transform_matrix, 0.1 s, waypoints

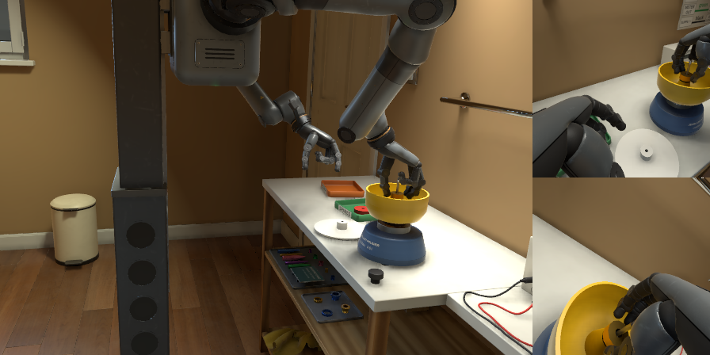R 497 -65 925, 0 1 -100, 99 -15 0, 35, tips 17 21 123, 26 73 124, 6 73 125, -13 40 66. L 388 190 929, -16 -52 -84, -98 18 7, 51, tips 17 0 124, 28 -92 125, 6 -44 75, -13 -41 66. Base. Camera -82 -1092 1248, 23 94 -25, 97 -22 3
right matrix: 0.152 0.988 -0.002 0.497 0.988 -0.152 0.010 -0.065 0.009 -0.004 -1.000 0.925; gripper: 0.035; thumb: 0.017 0.021 0.123; index: 0.026 0.073 0.124; middle: 0.006 0.073 0.125; ring: -0.013 0.040 0.066
left matrix: -0.111 -0.981 -0.157 0.388 -0.836 0.178 -0.519 0.190 0.537 0.074 -0.840 0.929; gripper: 0.051; thumb: 0.017 0.000 0.124; index: 0.028 -0.092 0.125; middle: 0.006 -0.044 0.075; ring: -0.013 -0.041 0.066
base: 0.000 0.000 0.000

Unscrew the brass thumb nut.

right matrix: 0.200 0.980 0.000 0.496 0.980 -0.200 0.000 -0.063 0.000 0.000 -1.000 0.926; gripper: 0.036; thumb: 0.017 0.021 0.124; ring: -0.013 0.041 0.066
left matrix: -0.098 -0.983 -0.154 0.388 -0.834 0.165 -0.526 0.191 0.542 0.077 -0.837 0.929
base: 0.000 0.000 -0.001
